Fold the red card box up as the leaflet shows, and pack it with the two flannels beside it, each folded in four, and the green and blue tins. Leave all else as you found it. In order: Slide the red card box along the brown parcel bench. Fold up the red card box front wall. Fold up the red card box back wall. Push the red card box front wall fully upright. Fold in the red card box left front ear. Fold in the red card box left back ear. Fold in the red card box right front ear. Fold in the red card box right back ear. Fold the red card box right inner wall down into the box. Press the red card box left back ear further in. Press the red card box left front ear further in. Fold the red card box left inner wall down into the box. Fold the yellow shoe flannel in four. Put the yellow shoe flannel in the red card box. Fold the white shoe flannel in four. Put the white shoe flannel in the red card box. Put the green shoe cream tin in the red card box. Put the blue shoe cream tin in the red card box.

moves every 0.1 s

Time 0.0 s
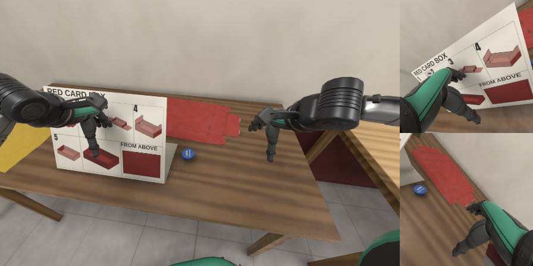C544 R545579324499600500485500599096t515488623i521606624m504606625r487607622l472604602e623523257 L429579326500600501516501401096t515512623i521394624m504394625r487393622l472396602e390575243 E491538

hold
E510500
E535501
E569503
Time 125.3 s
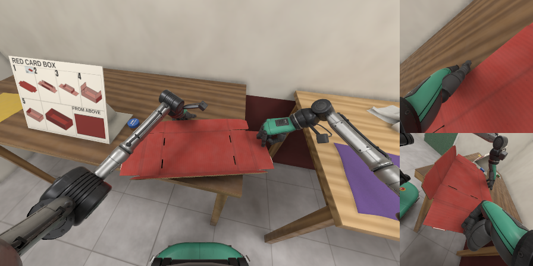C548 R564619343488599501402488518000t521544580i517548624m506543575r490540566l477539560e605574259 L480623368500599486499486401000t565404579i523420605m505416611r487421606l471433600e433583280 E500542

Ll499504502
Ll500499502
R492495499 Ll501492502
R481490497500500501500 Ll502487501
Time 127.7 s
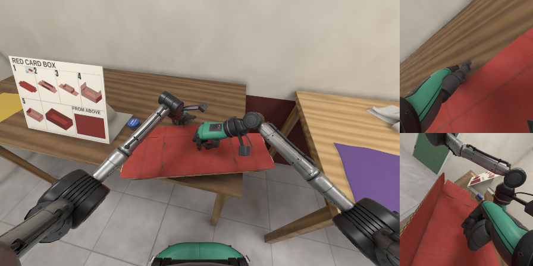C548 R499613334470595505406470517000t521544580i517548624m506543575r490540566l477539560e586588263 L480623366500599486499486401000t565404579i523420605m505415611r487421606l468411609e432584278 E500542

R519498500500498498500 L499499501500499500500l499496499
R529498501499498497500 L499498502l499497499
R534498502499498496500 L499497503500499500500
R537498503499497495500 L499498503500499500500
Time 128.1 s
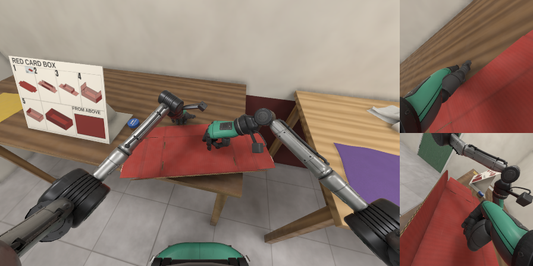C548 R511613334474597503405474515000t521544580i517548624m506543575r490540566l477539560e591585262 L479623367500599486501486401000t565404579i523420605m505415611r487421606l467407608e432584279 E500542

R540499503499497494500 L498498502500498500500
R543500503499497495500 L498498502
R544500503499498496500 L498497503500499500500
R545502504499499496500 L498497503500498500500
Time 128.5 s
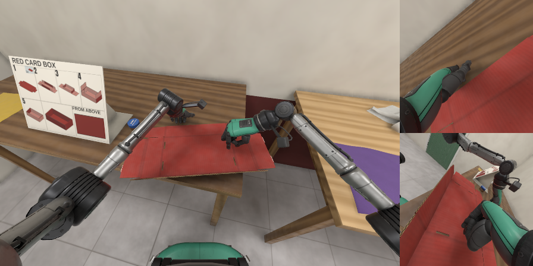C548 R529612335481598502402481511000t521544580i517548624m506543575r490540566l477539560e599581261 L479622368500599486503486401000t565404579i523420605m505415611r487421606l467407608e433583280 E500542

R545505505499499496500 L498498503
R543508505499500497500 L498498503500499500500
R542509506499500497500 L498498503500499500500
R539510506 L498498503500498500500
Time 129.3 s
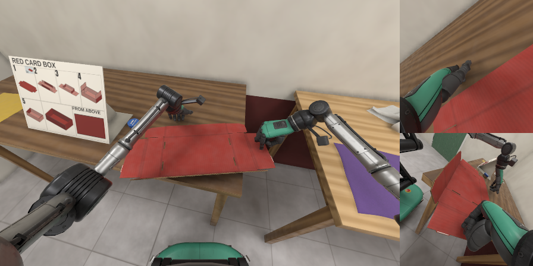C548 R562620340487599501401487510000t521544580i517548624m506543575r490540566l477539560e605575259 L477620370501599486507486401000t565404579i523420605m505415611r487421606l467407608e433582281 E500542

R507502501
hold
hold
L500500500t509505495l501491496
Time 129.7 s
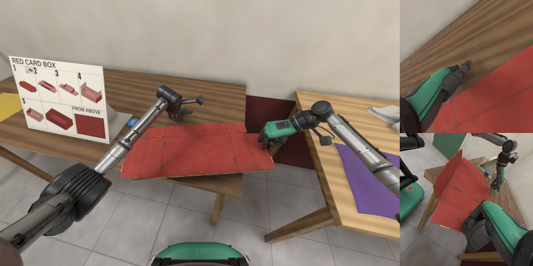C548 R564621340488599501401488510000t521544580i517548624m506543575r490540566l477539560e605575259 L477620370501599486507486401000t565404579i523420605m505415611r487421606l467406607e433582281 E500542

Lt507503492l500493497
Lt513506493l498495497
Lt533524490l497495497
Lt532525491
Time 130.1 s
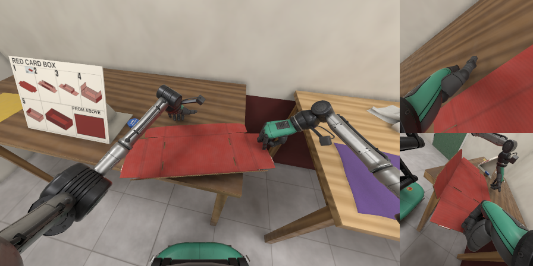C548 R564621340488599501401488510000t521544580i517548624m506543575r490540566l477539560e605575259 L477620370501599486507486401000t592420569i523420605m505415611r487421606l465400604e433582281 E500542

Lt526527489l499495497
Lt516522490l499495497
Lt512519492l499495497
Lt509518492l499495497
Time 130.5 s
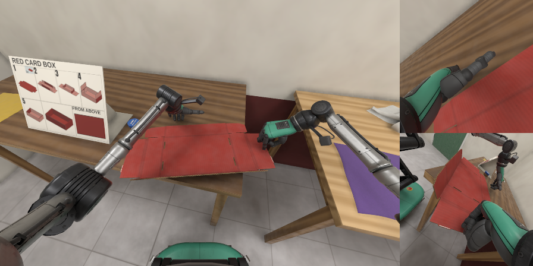C548 R564621340488599501401488510000t521544580i517548624m506543575r490540566l477539560e605575259 L477620370501599486507486401015t614448557i523420605m505415611r487421606l465396602e433582281 E500542

Lt508521490l499495497
Lt507525488l499495497
Lt505524489l499495496
Lt503516492l499495496
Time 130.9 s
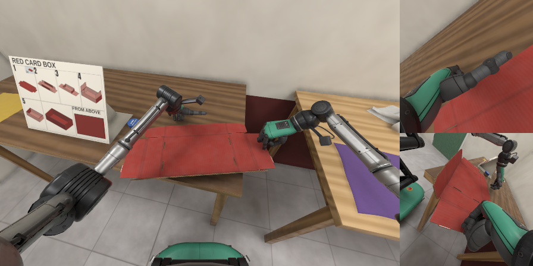C548 R564621340488599501401488510000t521544580i517548624m506543575r490540566l477539560e605575259 L477620370501599486507486401044t623476544i523420605m505415611r487421606l464391599e433582281 E500542

R499501499
R498502497 L500501500l499495496
R498503495 Ll499495496
R498504495 L500501500l499496496
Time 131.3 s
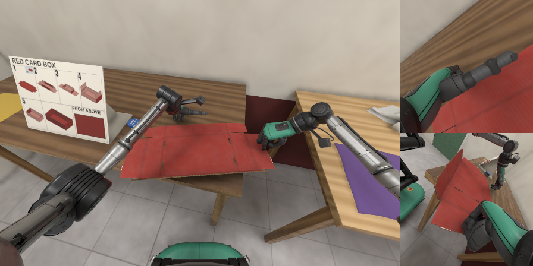C548 R564622339488599501401488511000t521544580i517548624m506543575r490540566l477539560e605575258 L477621370501599486507486401048t623481541i523420605m505415611r487421606l463386595e433582281 E500542

R497505496 L500501499l499496496
R498505497e502499498 L500502499l499496496
R498506497
R498506498 L500501500l500496496
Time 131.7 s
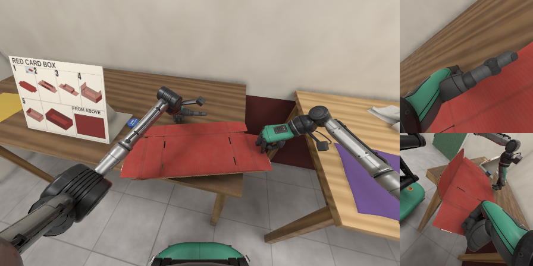C548 R563624338488599501401488511000t521544580i517547624m506543575r490540566l477539560e606575257 L477622370501599486507486401048t623481541i523420605m505415611r487421606l462383592e433582281 E500542

R498507499 L500502500
R499507500 L500502499
R499507500 L500501499
R499507499 L500501500
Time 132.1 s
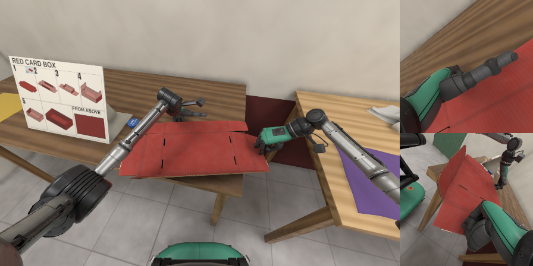C548 R562627338488599500401488511000t521544580i517547624m506543575r490540566l477539560e605576257 L477622370501599486507486401048t623481541i523420605m505415611r487421606l463382591e433582280 E500542

R499507499 L500502500
R500507500
R500506500 L500501500
R500505500
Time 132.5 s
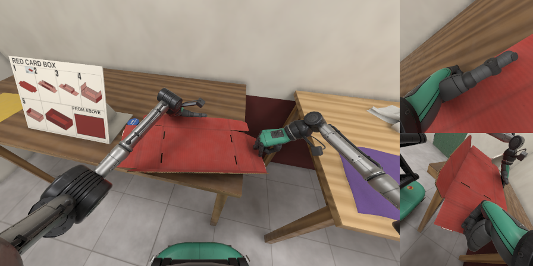C548 R562629338488599501401488511000t521544580i517547624m506543575r490540566l477539560e604577257 L477623370501599486507486401048t623481541i523420605m505415611r487421606l463382591e433582280 E500542

R500503500i500501500
hold
Ri500500499
Ri500501500
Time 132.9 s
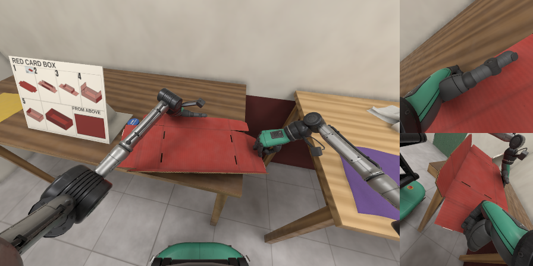C548 R562630338488599501401488511000t521544580i518546623m506543575r490540566l477539560e604577257 L477623370501599486507486401048t623481541i523420605m505415611r487421606l463382591e434582280 E500542

Ri500500501
Ri500499500
hold
Ri500497499 L500499499
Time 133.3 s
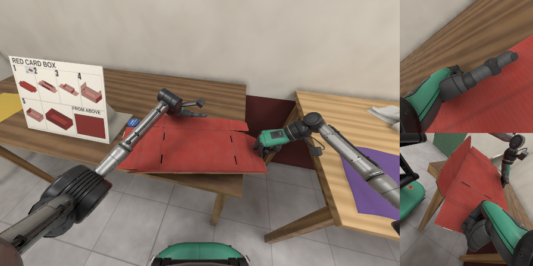C548 R562630338488599501401488511000t521544580i518543622m506543575r490540566l477539560e604577257 L477623370501599486507486401048t623481541i523420605m505415611r487421606l463382591e434582280 E500542

L500496498
L500493498
L500491497
Ri500501500 L500491495
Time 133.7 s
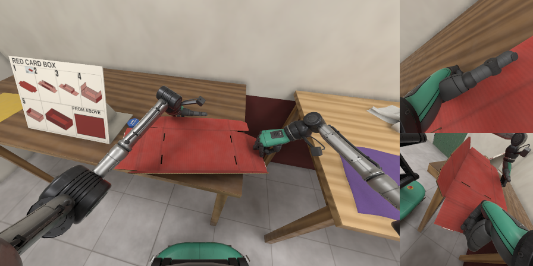C548 R562630338488599501401488511000t521544580i518542622m506543575r490540566l477539560e604577257 L477620369501599486507486401048t623481541i523420605m505415611r487421606l463382591e433582280 E500542

L500493493
Ri500502501 L501495492
L501496490
L501497489
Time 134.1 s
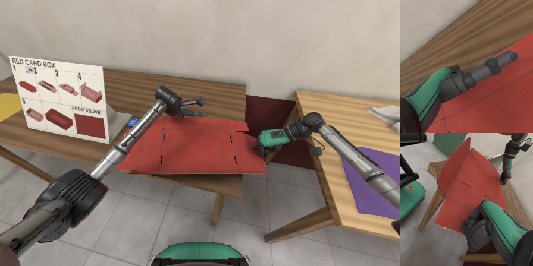C548 R562630338488599501401488511000t521544580i519541622m506543575r490540566l477539560e604577257 L477618365501599486507486401048t623481541i523420605m505415611r487421606l463382591e431584279 E500542

Ri499503501 L500499490
Ri499503501 L500500491
Ri499506502 L500500494
hold
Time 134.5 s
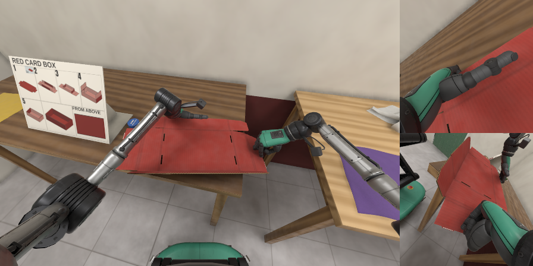C548 R562630338488599501401488511000t521544580i518543622m506543575r490540566l477539560e604577257 L477618362501599486507486401048t623481541i523420605m505415611r487421606l463382591e430585277 E500542

Ri499506502
hold
Ri499504501
R499499500
R499498500i499504501
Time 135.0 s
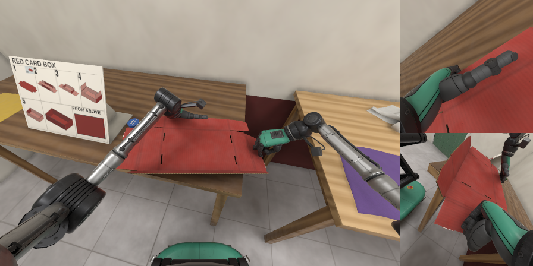C548 R562630338488599501401488511000t521544580i518545623m506543575r490540566l477539560e604577257 L477618362501599486507486401048t623481541i523420605m505415611r487421606l463382591e430585277 E500542

R500497500i499501501
R500497500i499504502 L500499500
R500497500i500498500
R500497500i500499499
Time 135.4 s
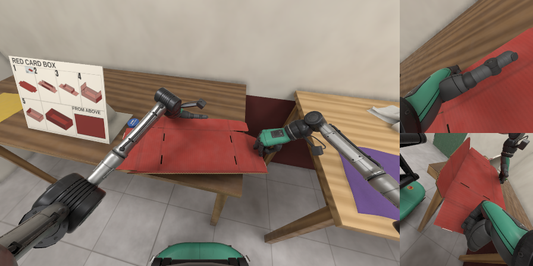C548 R562629338488599501401488511000t521544580i518545623m506543575r490540566l477539560e604577257 L477618362501599486507486401048t623481541i523420605m505415611r487421606l463382591e430585277 E500542

R500497500i500497499
R500497500i500498499
R500497500
R500497500
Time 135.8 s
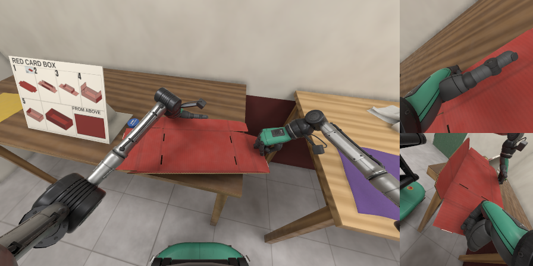C548 R562628338488599501401488511000t521544580i518541622m506543575r490540566l477539560e605577257 L477618362501599486507486401048t623481541i523420605m505415611r487421606l463382591e430585277 E500542

hold
hold
hold
R501488500 L500500500
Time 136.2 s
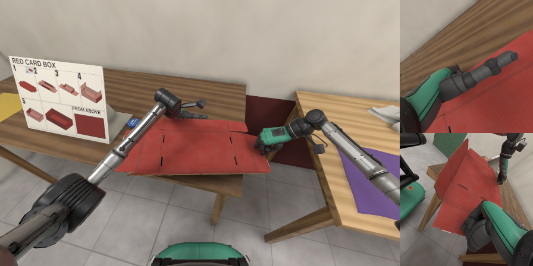C548 R562627338488599501401488511000t521544580i518541621m506543575r490540566l477539560e605577257 L477618362501599486507486401048t623481541i523420605m505415611r487421606l463382591e430585277 E500542

R502476500 L500501500
R501472500i499502501 L500501500
R499475500i499505502 L500502499
R492480500500500501500i499505502
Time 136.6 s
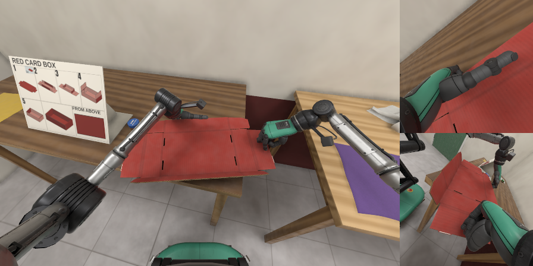C548 R562617338488599501401488510000t521544580i518543623m506543575r490540566l477539560e607574257 L477619362501599486507486401048t623481541i523420605m505415611r487421606l463382591e430585277 E500542

R484484499500500502500i499504502 L500502500
R471486497500500503500 L500502500
R460488497500500503500 L500502499
R452490496500500503500 L500502499
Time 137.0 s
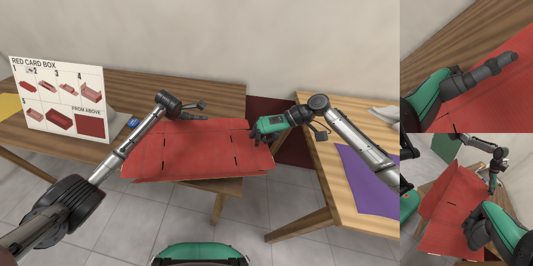C548 R553611337486599501402486510000t521544580i517548624m506543575r490540566l477539560e605575258 L477619362501599486507486401048t623481541i523420605m505415611r487421606l463382591e430586276 E500542

R449492496501500503500 L500502500
R450496496501500504500e487508508 L500502500
R454498496501500504500 L500502499
R458500495501500504500 L500502499
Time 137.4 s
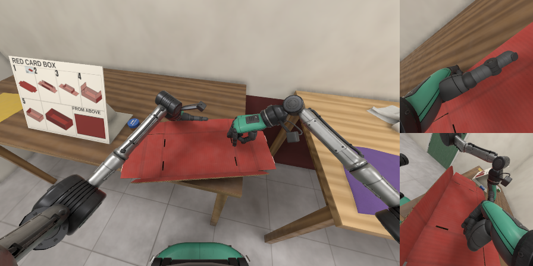C548 R529608335481598501402481510000t521544580i517548624m506543575r490540566l477539560e600579262 L478621362501599486507486401048t623481541i523420605m505415611r487421606l463382591e430586276 E500542

R461502493501500505500 L500502499
R463504492500500505500 L500502500
R465504493500500504500 L500502500
R467505493501500504500 L500501500
